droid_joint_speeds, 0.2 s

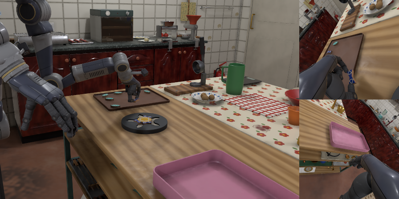R joints 37 16 7 129 26 -115 -27, 352 -345 211, 0 0 -100, 100 0 0, 96, tips 15 -12 123, 21 106 124, 4 106 125, -13 107 122, -28 104 102. L joints -3 14 17 90 -36 -84 57, 460 379 42, 0 0 -100, -28 -96 0, 19, tips 17 -23 107, 17 -69 108, 6 -44 64, -10 -41 58, -22 -41 52. Torso joints 583. Base. Camera 635 -970 497, -7 95 -31, 100 8 2

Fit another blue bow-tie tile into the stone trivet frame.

[0.00, 0.00, 0.00, 0.00, 0.00, 0.00, 0.00, 0.00, 0.000, 0.000, 0.000, 0.000, 0.000, 0.000, 0.000, 0.000, 0.000, 0.000, 0.000, 0.000, 0.000, 0.000, 0.000, -0.44, -0.04, -0.28, 0.03, -0.10, -0.28, 0.44, 0.96, 0.000, 0.000, 0.000, 0.000, 0.000, 0.000, 0.000, 0.000, 0.000, 0.000, 0.000, 0.000, 0.000, 0.000, 0.000, 0.000, 0.000, 0.000, 0.00]
